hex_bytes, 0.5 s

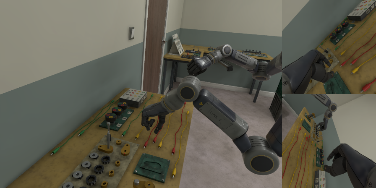R 275 302 929, -58 80 10, -58 -32 -75, 8, tips 15 30 125, 15 62 125, 6 44 75, -10 40 66, -21 39 60. L 69 413 605, -2 100 1, 87 2 -49, 9, tips 15 -30 125, 15 -63 125, 6 -44 75, -10 -40 66, -21 -39 60. Base. Camera 1333, 2 40 91, 100 -6 0

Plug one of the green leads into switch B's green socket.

8128117F58047F97FBEB38008008008008008008008008008008008008008008007F180D7FD805806800E78800800800800800800800800800800800800800800800A25699873
